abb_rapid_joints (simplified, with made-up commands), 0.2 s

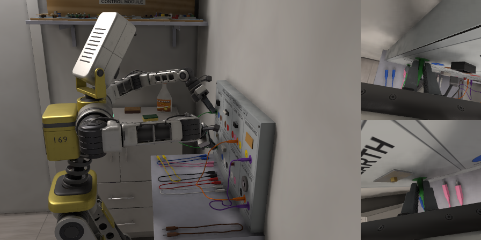R joints 90 -1 -106 76 -129 49 -65, 562 137 87, 62 34 -70, -10 -86 -50, 11. L joints 97 54 -83 95 93 -60 43, 569 188 245, 52 -42 -75, -12 -90 42, 11. Torso joints 420. Base. Camera 91 -1164 685, 22 92 -32, 97 -23 1
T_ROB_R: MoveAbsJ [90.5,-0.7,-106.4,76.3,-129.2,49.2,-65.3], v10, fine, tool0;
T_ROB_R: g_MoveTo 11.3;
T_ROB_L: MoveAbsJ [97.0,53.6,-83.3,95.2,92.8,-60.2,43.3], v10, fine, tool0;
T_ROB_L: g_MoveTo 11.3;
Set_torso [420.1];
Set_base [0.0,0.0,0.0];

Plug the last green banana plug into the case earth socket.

T_ROB_R: MoveAbsJ [90.6,-0.6,-106.5,76.5,-129.5,49.7,-64.8], v10, fine, tool0;
T_ROB_R: g_MoveTo 0.5;
T_ROB_L: MoveAbsJ [97.0,53.7,-83.2,95.4,92.8,-60.3,43.4], v10, fine, tool0;
T_ROB_L: g_MoveTo 0.0;
Set_base [-0.1,0.0,0.0];
